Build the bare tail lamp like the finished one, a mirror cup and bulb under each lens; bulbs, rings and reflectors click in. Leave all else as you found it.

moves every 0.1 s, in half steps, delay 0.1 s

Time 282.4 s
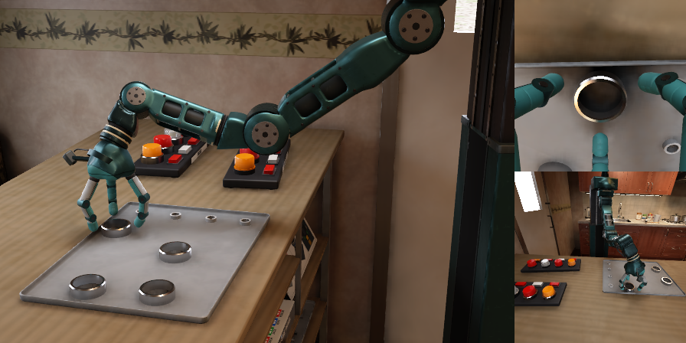C518 R431630578500600500570500571082t500452653i544525653m457525653e508585586

R500506500t500505500i496497500m504497500
Rt500505500i496497500m504497500
Rt500505500i496497500m504497500
Rt500505500i496497500m504497500
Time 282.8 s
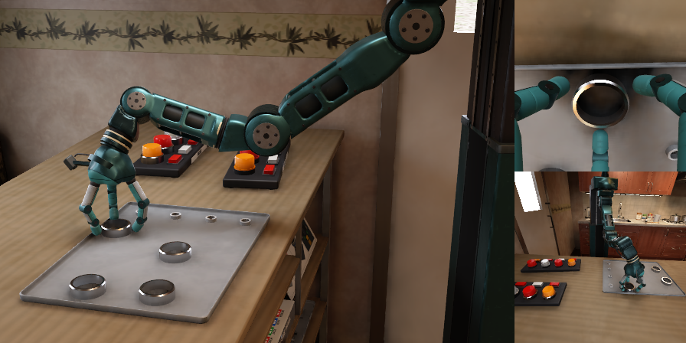C518 R431632578500600500570501571071t500458653i539522653m462522653e508586586

Rt500505500i495497500m504497500
Rt500506500i495497500m505497500
Rt500506500i495497500m505497500
Rt500502500i495497500m501499500
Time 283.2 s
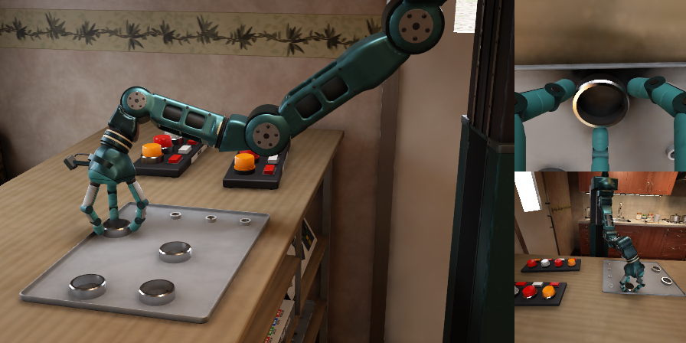C518 R431632578499600500570501571060t500464653i534519653m466519653e508586586

R500496500t500508497i490494497m510494497
R500490500t500525489i470483485m531482485
R500482500t500540479i455474468m547473468
R502474503t500543475i451472461m550471461
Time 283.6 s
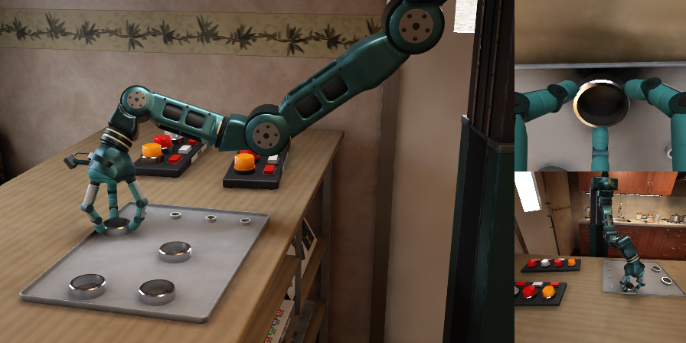C518 R431631578499600500570501571054t500466652i531518652m468518652e508586586

R507464514500504500500i452472462m549472462
R515458531499508498500
R527460552499512498500t500541476
R538466571500518500500
